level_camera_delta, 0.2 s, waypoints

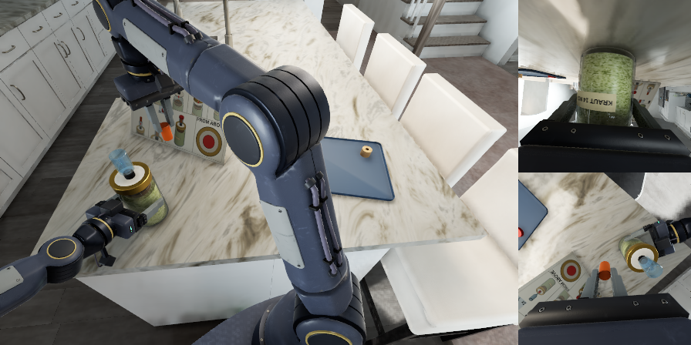R -214 334 447, -5 100 6, -72 0 -70, 21. L -313 537 387, 30 34 89, -95 0 32, 94. Base. Head -34 48. Camera 618, 0 75 67, 100 0 0

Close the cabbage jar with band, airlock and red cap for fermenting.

R421485450500481500490 L499500500500499500491 B500500501 E501500
